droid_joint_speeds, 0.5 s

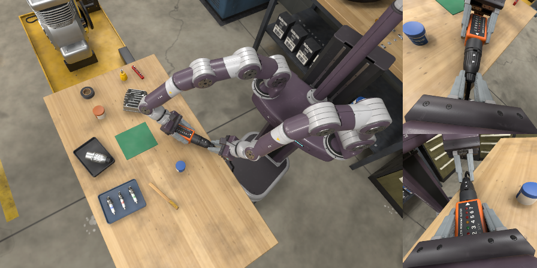R joints 33 63 24 48 -150 -95 -156, 427 -299 29, -30 78 -55, 93 36 1, 56. L joints -39 21 56 81 -57 -29 -147, 384 -186 28, 20 -68 -71, -93 -35 7, 24. Torso joints 729. Base. Camera 773 -1 1060, -35 -23 -91, -70 71 9

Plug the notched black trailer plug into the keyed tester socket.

[0.00, 0.00, 0.00, 0.00, 0.00, 0.00, 0.00, 0.51, 0.00, 0.00, 0.00, 0.00, 0.00, 0.00, 0.00, 1.00, 0.000, 0.000, 0.000, 0.000]
